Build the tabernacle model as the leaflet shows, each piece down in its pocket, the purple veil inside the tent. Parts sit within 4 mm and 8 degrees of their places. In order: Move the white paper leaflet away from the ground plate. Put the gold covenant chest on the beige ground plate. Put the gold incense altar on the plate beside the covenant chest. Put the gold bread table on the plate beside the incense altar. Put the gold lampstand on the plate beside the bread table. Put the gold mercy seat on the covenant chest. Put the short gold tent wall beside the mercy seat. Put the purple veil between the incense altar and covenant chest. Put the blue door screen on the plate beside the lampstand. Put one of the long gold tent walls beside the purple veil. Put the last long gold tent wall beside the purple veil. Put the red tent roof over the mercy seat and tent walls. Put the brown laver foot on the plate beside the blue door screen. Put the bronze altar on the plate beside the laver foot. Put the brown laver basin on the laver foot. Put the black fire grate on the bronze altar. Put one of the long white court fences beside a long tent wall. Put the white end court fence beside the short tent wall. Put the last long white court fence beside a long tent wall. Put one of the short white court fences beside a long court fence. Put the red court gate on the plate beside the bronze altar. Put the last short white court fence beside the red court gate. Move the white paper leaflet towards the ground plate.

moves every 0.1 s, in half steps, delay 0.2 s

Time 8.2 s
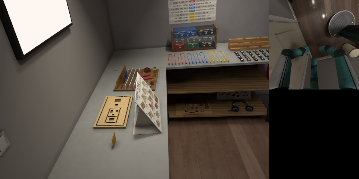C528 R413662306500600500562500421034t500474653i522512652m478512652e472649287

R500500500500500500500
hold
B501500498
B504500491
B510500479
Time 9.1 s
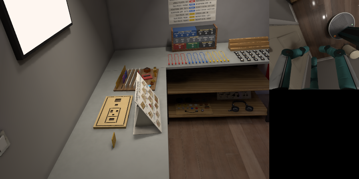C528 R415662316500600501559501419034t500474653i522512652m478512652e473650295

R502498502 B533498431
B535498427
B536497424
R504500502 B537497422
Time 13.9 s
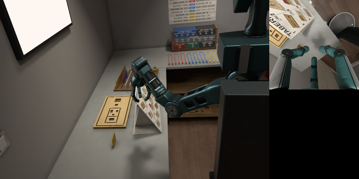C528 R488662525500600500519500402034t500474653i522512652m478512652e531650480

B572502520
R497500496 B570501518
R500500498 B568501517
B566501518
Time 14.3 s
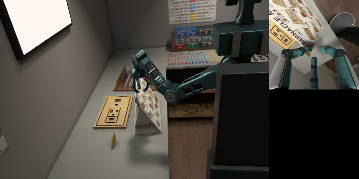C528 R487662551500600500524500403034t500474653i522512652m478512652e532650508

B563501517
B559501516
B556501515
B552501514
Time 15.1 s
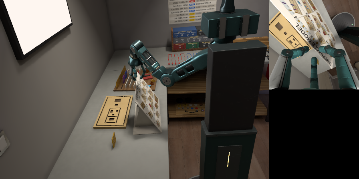C528 R482662592500600500534500406034t500474653i522512652m478512652e531650554

B530500507
B525500505
B520500506
B514500505
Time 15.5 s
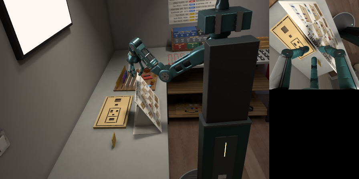C528 R480663605500600500536500407034t500474653i522512652m478512652e530650568

B509500503
hold
hold
hold
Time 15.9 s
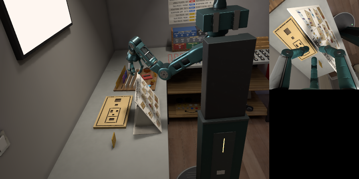C528 R479663611500600500537500407034t500474653i522512652m478512652e530650574

B500500500 E506501
E527502
E558505
E593507
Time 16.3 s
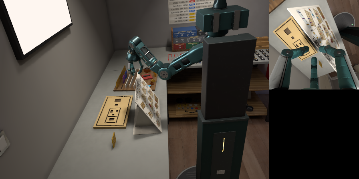C528 R479662610500600500537500407034t500474653i522512652m478512652e530650574

E620510
E636511
E636511
E622510
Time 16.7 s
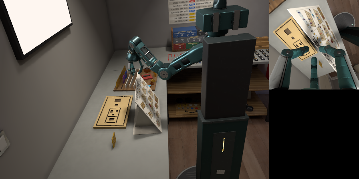C528 R479662611500600500537500407034t500474653i522512652m478512652e530650575

E595508
E560505
hold
hold
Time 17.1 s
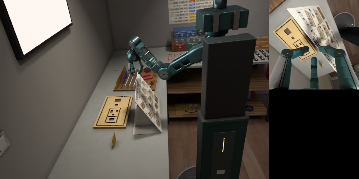C528 R479662611500600500537500407034t500474653i522512652m478512652e530650574

hold
hold
hold
hold
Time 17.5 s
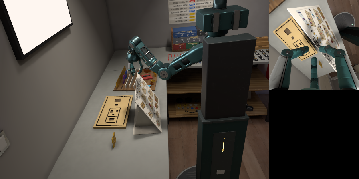C528 R479662610500600500537500407034t500474653i522512652m478512652e530650574

R494504487500498488500
R487512473498496475500
R478520459496494462500
R475528454496494450500
R477534455496492450500
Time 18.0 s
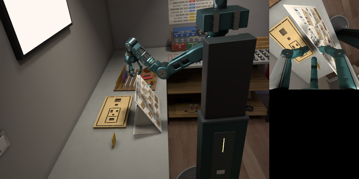C528 R478664607513599499539494408034t500474653i522512652m478512652e527648573

R484538461496490457500
R491534472497492471500
R497524485497496485500
R501514494
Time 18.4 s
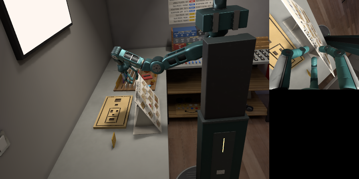C528 R474671598546589498539478411034t500474653i522512652m478512652e517635567

hold
R500502500500498500500
hold
R499500498500500500500
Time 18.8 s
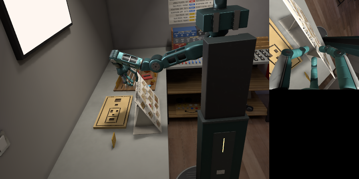C528 R474674596549587498539475412034t500474653i522512652m478512652e516632566

R500500500
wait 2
R507510500
R513520498
R523534499
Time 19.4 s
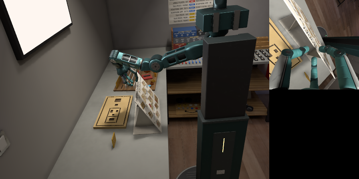C528 R474674596550587498540475412034t500474653i522512652m478512652e516631566

R529542500
R533546500
R535544499
R531536499
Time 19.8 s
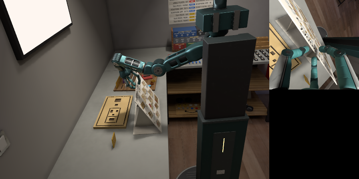C528 R479681596550587498540475412034t500474653i522512652m478512652e520640566

R525526498
R518518498
R512512500
R506504501
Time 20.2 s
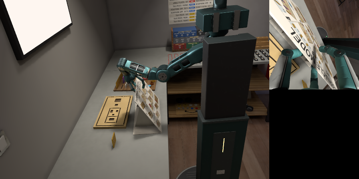C528 R485688596549587498540475412034t500474653i522512652m478513652e525649565

hold
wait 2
Ri491495500
Ri484491493
Ri484491492
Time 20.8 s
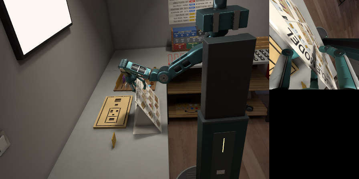C528 R486690596550587498540475412034t500474653i522512652m478513653e527651565

Ri484491490
Ri485492489
Ri486492488
Rt500501500i486492488
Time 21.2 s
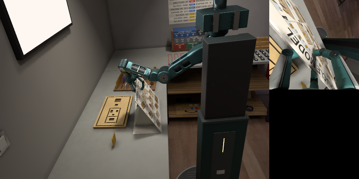C528 R486690596550587498540475412021t500474653i504503645m478513653e527651565

R502500499i486492488
Ri486492488
hold
Rm502499499
hold
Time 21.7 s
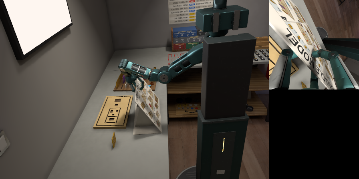C528 R487690596549587498540475412019t500474653i501501643m477513652e527651564

hold
R500494500
R500488500
R500478500
R500472500
R500472500
R500476500
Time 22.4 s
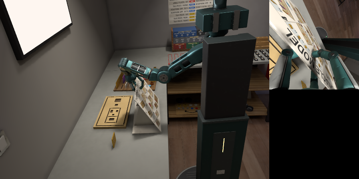C528 R486687596549587498540475412019t500474653i501501643m477513652e527651565

R500482500
R501486502
hold
hold
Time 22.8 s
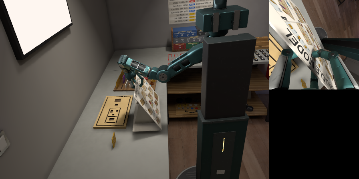C528 R486683596549587498540475412019t500474653i501501643m477513652e526649565

hold
R501494497
R498488497
R493480493501498497500
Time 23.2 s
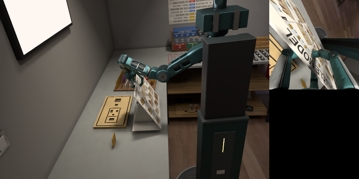C528 R487683596549587498540475412019t500474653i501501643m477513652e525649565

R485474488501496497500
R469466478502492499500
R456464466502490499500
R446472459500488500500
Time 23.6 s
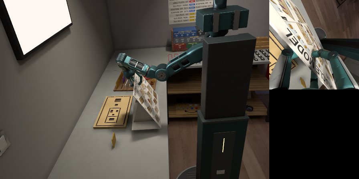C528 R484678594550586499541475412019t500474653i501501643m477513652e523646564

R444484458500488500500
R451490463498488501500
R461494470498490501500
R474494479498492501500
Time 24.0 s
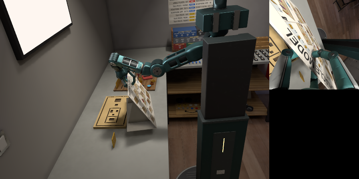C528 R473673586551586504549475416020t500474653i501501643m477513652e516636559

R483494485
R489496491
R494498494501498502500
hold
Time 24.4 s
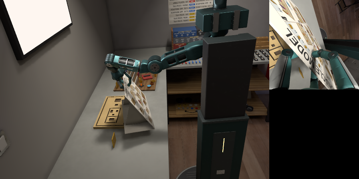C528 R467673582550586506553475419019t500474653i501501643m477513652e513629556

hold
hold
hold
hold
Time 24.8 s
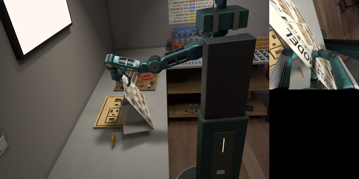C528 R466673581549587507554476419019t500474653i501501643m477513652e513628556

R503496501
hold
hold
R502498499499500498500
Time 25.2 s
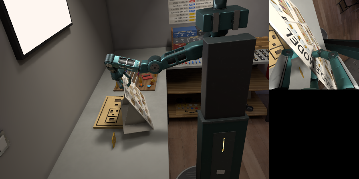C528 R467673581549587507554476419019t500474653i501501643m477513652e513629556

hold
hold
B495500498
B487500495
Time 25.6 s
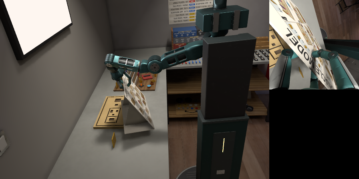C528 R467673581549587506554475420019t500474653i501501643m477513652e513628556

B477500492
B468500489
B459500487
B451501484
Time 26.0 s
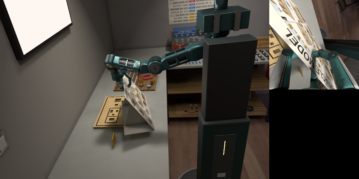C528 R468673577550587505552475419019t500474653i501501643m477513652e513628552

B445501481
B440501480
R500498500 B435501478
B432502477
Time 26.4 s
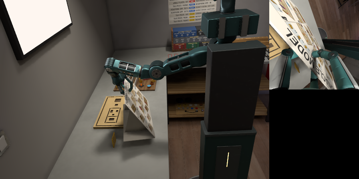C528 R470673561550587503548475416019t500474653i501501643m477513652e514628535

R500496497 B431502477
B431502478
B432501478
B435501479
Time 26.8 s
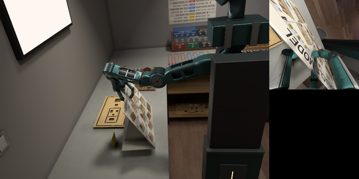C528 R472672540550587499542475413019t500474653i501501643m477513652e514628512

B439501479
B444501480
R501498501 B451501484
B459501486
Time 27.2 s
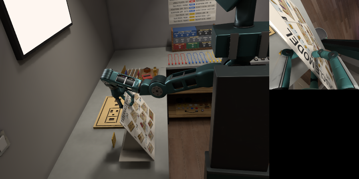C528 R472672520550587496537475410019t500474653i501501643m477513652e513628489

B467501489
R502500504 B476500493
B485500497
hold
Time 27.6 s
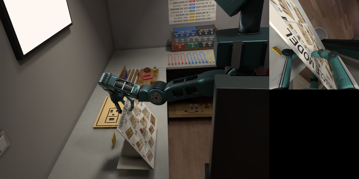C528 R472672508549587494533475409019t500474653i501501643m477513652e511628474

hold
hold
hold
hold
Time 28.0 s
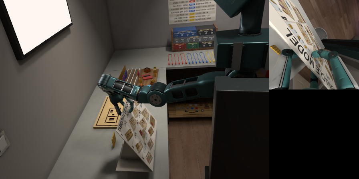C528 R472673506549587494533475409019t500474653i501501643m477513652e510628470

hold
R504502496
R511508497500500497500
R520516493498500496500
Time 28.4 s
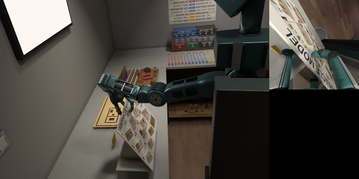C528 R472673506549587494533475409019t500474653i501501643m477513652e510628470

R526522489498498496500
R532534486
R536540484501498499500
R532540486501498499500
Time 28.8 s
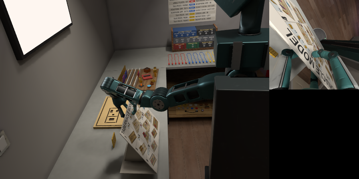C528 R476677504551586494533474409019t500474653i501501643m477513652e513635469

R524532489501498499500
R514522497
R507512498500498500500
R501506499
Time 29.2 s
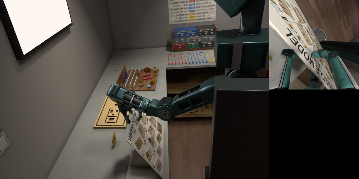C528 R482685502551586495534475409019t500474653i501501643m477513652e519646467

hold
hold
hold
hold
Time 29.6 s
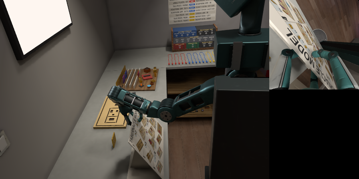C528 R483687502551586496535475410020t500474653i501501643m477513652e520648466

R501500501
R501504501
R501508499
R501510499
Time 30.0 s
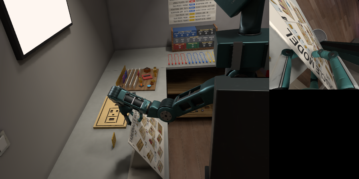C528 R483687502551586496535475410020t500474653i501501643m477513652e520648466

R500510500
R500510500
R500508500
R501508499
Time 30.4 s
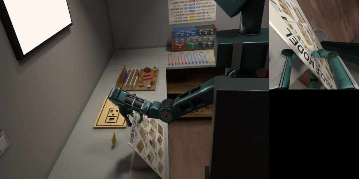C528 R483689502551586496535475410019t500474653i501501643m477513652e520649466

R501508499
hold
R497498500
hold
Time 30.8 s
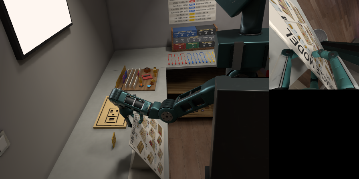C528 R483690502551586496535475410019t500474653i501501643m477513652e520649466

hold
hold
hold
hold
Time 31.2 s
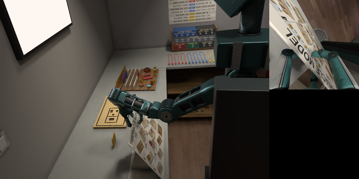C528 R483690502551586496535475410019t500474653i501501643m477513652e520649466

R501502499500500500500t500501500i492495494m501499500
Rt500501500i499499500m501500500
Rt500499500i501500500m499501500
Rt500498500i501500500m498501500
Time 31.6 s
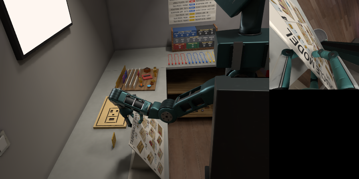C528 R483690502551586496535475410020t500474653i502501644m477513652e520649466

Rt500497500i501501499m497502500
R500500500t500497500
Rm498501500
Rt500500499i501500500
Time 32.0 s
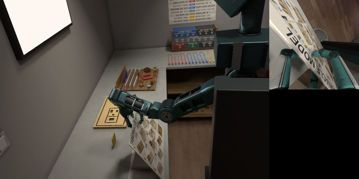C528 R483690502551586496535475410025t500471653i504502644m475514652e520649466

Rt500501500m501499500
Rm503498500
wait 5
R500500500
hold
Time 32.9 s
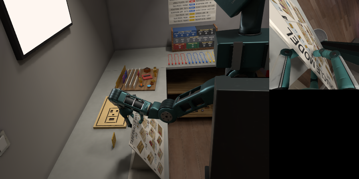C528 R483690502551586496535475410024t500471653i505503644m477514652e520649466

hold
R493492502
R485482502
R476470502
R469464501
R466456502i498499499
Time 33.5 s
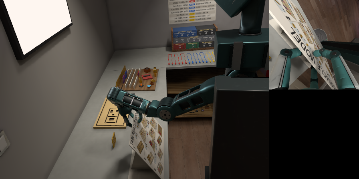C528 R481688502551586496535475410025t500471653i506503645m477513652e519647466

R468454503
R473460503
R480468501i497498499
R487476502t500501500i510506505
